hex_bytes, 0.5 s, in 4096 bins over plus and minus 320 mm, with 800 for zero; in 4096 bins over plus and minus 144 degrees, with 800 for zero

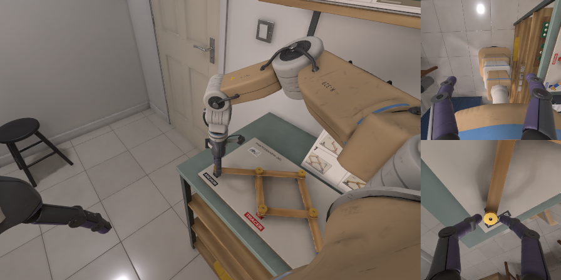R 24 573 485, 0 100 0, 7 0 -100, 33, tips 0 -25 146, 0 24 146. L -210 289 88, 0 100 -1, 76 0 65, 126, tips 0 75 146, 0 -74 147. Base. Head -40 42. Camera 638, 0 67 74, 100 0 0

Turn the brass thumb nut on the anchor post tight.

8048017FE7FE800499BE5800800800800800800800800800800800800000800800800800800800800800800800800
